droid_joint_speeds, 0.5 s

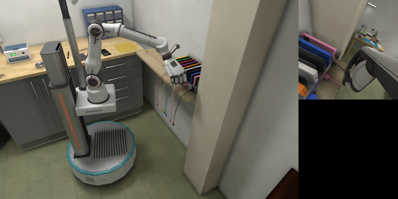R joints 10 6 104 -55 55 75, 644 -192 977, 22 3 -98, 29 -96 3, 1, tips 26 50 156, 26 81 158, 9 64 89, -15 61 80, -31 59 72. Torso joints 392. Base. Camera 241 -1273 1728, 13 78 -61, 98 -18 -1

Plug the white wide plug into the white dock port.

[0.03, -0.20, 0.04, -0.05, 0.24, -0.23, 1.00, 0.000, 0.000, 0.000, 0.000, 0.000, 0.000, 0.000, 0.000, 0.000, 0.000, 0.000, 0.000, 0.000, 0.000, 0.000, 0.000, 0.000, 0.000, 0.000]
